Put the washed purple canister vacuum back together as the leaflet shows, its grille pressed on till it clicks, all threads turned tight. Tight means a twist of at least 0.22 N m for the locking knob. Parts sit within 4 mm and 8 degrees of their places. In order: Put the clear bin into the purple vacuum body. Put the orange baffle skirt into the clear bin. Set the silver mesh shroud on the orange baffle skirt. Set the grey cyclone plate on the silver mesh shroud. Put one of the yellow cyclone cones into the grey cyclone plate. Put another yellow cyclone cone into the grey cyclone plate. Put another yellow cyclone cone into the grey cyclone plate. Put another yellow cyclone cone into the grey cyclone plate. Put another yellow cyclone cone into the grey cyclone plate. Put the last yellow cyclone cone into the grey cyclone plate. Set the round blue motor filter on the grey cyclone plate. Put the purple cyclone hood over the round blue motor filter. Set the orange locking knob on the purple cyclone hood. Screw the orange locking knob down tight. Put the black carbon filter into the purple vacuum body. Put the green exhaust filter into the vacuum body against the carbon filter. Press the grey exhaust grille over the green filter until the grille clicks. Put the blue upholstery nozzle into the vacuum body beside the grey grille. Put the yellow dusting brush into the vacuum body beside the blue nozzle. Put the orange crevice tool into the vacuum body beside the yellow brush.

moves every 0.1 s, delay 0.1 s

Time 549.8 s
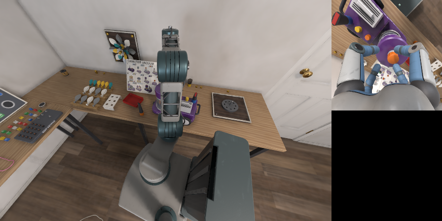C552 R504618409500600500407500535059t500461657i539500658m500539657r461500658e505550337 E431552

B464497574
B465497571
B467497566
B470498561
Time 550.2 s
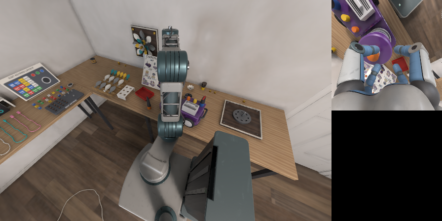C552 R504618409500600500407500535059t500461657i539500658m500539657r461500658e505550337 E431552

B473498554
R500500500 B476498549
B479498543
B482498536
